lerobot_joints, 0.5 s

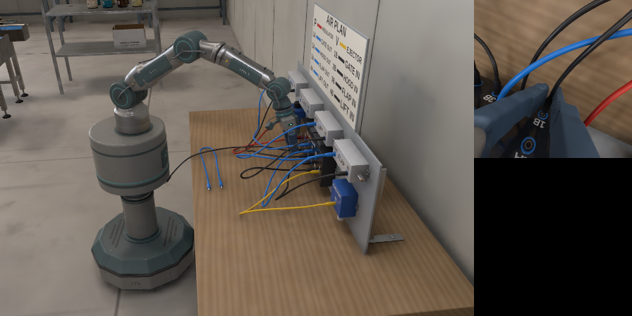R joints 26 49 64 -4 49 -32, 713 -354 860, 24 -18 -95, -12 97 -21, 10. Torso joints 50. Base. Camera 487 -1783 1663, 1 87 -50, 100 -1 -1
{"j1.pos": 26.4, "j2.pos": 48.9, "j3.pos": 64.5, "j4.pos": -4.1, "j5.pos": 49.2, "j6.pos": -32.4, "grip.pos": 11, "t1.pos": 49.5, "forward.pos": 0.0, "left.pos": 0.0, "turn_left.pos": 0.0}

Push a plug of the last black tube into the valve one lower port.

{"j1.pos": 26.0, "j2.pos": 49.8, "j3.pos": 62.5, "j4.pos": -4.2, "j5.pos": 50.2, "j6.pos": -32.0, "grip.pos": 0, "t1.pos": 49.6, "forward.pos": 0.0, "left.pos": 0.0, "turn_left.pos": 0.0}
